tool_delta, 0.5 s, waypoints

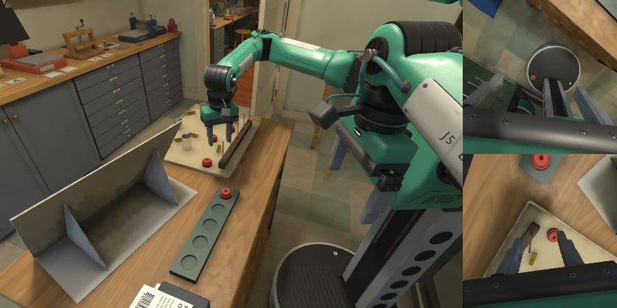R -24 462 689, 0 100 -1, -92 0 -39, 52. L 204 284 295, 0 100 0, -7 0 100, 110. Base. Camera 614, 2 60 80, 100 -3 0

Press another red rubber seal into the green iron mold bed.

R445525514499500461500 L500500500 B500500500
